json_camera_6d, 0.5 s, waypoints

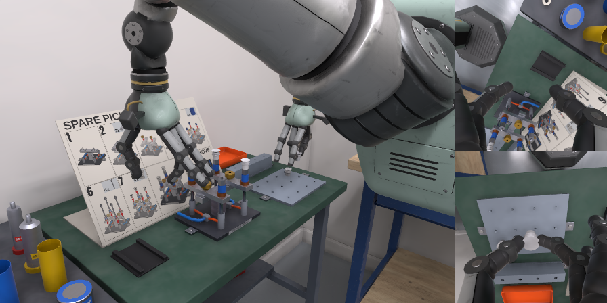R 205 3 1014, -2 94 34, -64 24 -73, 14, tips 0 -17 144, 23 80 144, 0 15 145, -23 79 145. L -130 37 615, -3 94 33, -96 -11 24, 50, tips 0 35 145, 23 -99 133, 0 -33 147, -23 -96 135. Base. Camera 463, 2 -94 -33
{"right": {"position": [0.205, 0.003, 1.014], "rotation": [0.766, 0.234, -0.600, -0.643, 0.245, -0.726], "gripper": 0.014, "thumb": [0.000, -0.017, 0.144], "index": [0.023, 0.080, 0.144], "middle": [0.000, 0.015, 0.145], "ring": [-0.023, 0.079, 0.145]}, "left": {"position": [-0.130, 0.037, 0.615], "rotation": [-0.264, 0.314, -0.912, -0.964, -0.113, 0.240], "gripper": 0.050, "thumb": [0.000, 0.035, 0.145], "index": [0.023, -0.099, 0.133], "middle": [0.000, -0.033, 0.147], "ring": [-0.023, -0.096, 0.135]}, "base": [0.000, 0.000, 0.000]}

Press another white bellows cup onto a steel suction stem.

{"right": {"position": [0.134, -0.028, 0.925], "rotation": [0.766, 0.228, -0.601, -0.643, 0.246, -0.725], "gripper": 0.000, "thumb": [0.000, 0.005, 0.133], "index": [0.023, 0.078, 0.145], "middle": [0.000, -0.019, 0.126], "ring": [-0.023, 0.078, 0.145]}, "left": {"position": [-0.131, 0.037, 0.614], "rotation": [-0.264, 0.316, -0.911, -0.964, -0.113, 0.240], "gripper": 0.050, "thumb": [0.000, 0.035, 0.145], "index": [0.023, -0.104, 0.128], "middle": [0.000, -0.033, 0.147], "ring": [-0.023, -0.100, 0.132]}, "base": [0.000, 0.000, 0.000]}
